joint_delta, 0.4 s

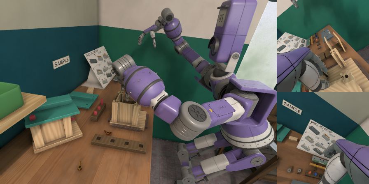R joints 151 54 -69 90 -103 109 -135, 527 -304 366, 0 0 -100, 97 -26 0, 96, tips 15 -12 123, 21 106 124, 4 106 125, -13 107 122. L joints 122 42 -67 79 114 -83 -45, 566 136 168, -1 -5 -100, -10 99 -5, 20, tips 15 -29 125, 23 -64 126, 7 -64 125, -10 -41 60. Torso joints 310. Base. Camera 472 753 516, 6 -89 -45, -99 -12 11

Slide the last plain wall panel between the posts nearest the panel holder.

L529509447640398633783502t500501500i500499500m500499500r500501505 B500500500
